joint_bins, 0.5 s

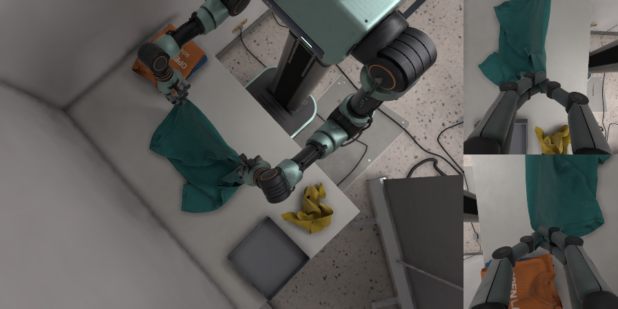R joints -3 1 103 21 -99 3, 406 -178 173, 0 34 -94, 100 0 0, 0, tips 0 -9 146, 12 3 148, -12 3 146. L joints 0 7 113 34 -109 12, 407 156 256, 0 -40 -92, -100 0 0, 0, tips 0 7 145, 12 0 146, -12 -6 147. Torso joints 941. Base. Camera 496 179 1322, -7 -7 -99, -74 67 0

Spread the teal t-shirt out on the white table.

123 127 131 126 131 127 1 128 128 128 128 128 128 128 128 128 123 128 130 127 130 127 0 128 128 128 128 128 128 128 128 128 128 128 128 128
